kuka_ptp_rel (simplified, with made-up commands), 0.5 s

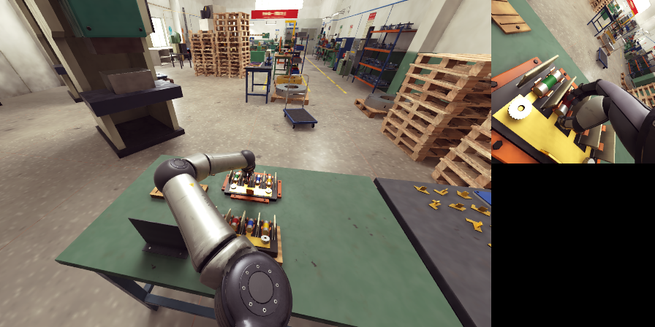R joints 104 34 -76 93 105 -43 -49, 163 -666 906, 0 6 -100, -1 -100 -6, 31, tips 13 17 104, 20 61 105, 5 62 105, -8 33 55. Torso joints 772. Base. Head -80 38. Camera 64 -83 1458, 14 -78 -61, -98 -17 0

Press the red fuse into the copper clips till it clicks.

PTP_REL {A1 -0.18, A2 0.23, A3 0.25, A4 -0.42, A5 -0.15, A6 0.13, A7 0.25}
GRIP(33.0)
SET_index({index_x -0.8, index_y 1.7, index_z 0.6})
SET_middle({middle_x 0.5, middle_y 0.1, middle_z 0.9})
SET_torso({t1 -0.8})
